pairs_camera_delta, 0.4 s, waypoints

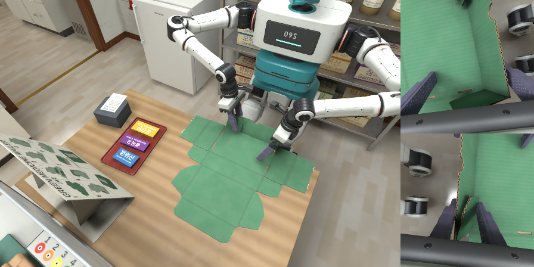R 167 -37 1048, 28 72 63, -56 66 -51, 38. L 278 52 983, -22 50 84, 56 -64 53, 128. Base. Camera 1620, -4 -63 -77

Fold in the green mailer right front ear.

R: position x=+0 y=+0 z=+0 rotation rx=-0.1 ry=-0.2 rz=-0.4 grip=+27 | L: position x=+2 y=+2 z=+5 rotation rx=+1.1 ry=+0.6 rz=-0.6 grip=+1 | base forward=+0 left=+0 turn_left=+0.0
